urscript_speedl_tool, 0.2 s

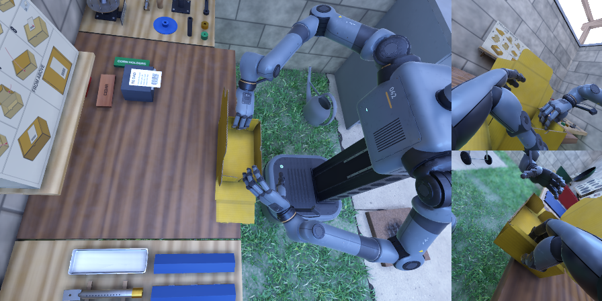R 193 826 480, -9 99 -5, 0 -5 -100, 13, tips 16 44 122, 26 73 124, 6 73 123, -15 72 121. L 264 758 248, -14 13 98, 89 46 6, 96, tips 17 24 116, 30 -116 117, 6 -118 119, -19 -117 115. Base. Camera 1636, 15 91 38, 99 -16 0

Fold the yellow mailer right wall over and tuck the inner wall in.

speedl(in_tool([-0.003, 0.005, -0.006, 0.00, 0.00, 0.00]), a=5) # right
rq_move(216) # right
set_thumb([0.000, -0.005, -0.005]) # right
set_index([0.001, 0.010, 0.002]) # right
set_middle([0.000, 0.005, -0.001]) # right
set_ring([0.000, 0.005, 0.000]) # right
speedl(in_tool([0.000, 0.000, 0.000, 0.00, 0.00, 0.00]), a=5) # left
rq_move(0) # left
set_thumb([0.000, 0.000, 0.000]) # left
set_index([0.000, 0.000, 0.000]) # left
set_middle([0.000, 0.000, 0.000]) # left
set_ring([0.000, 0.000, 0.000]) # left
set_base([0.000, 0.000, 0.00])
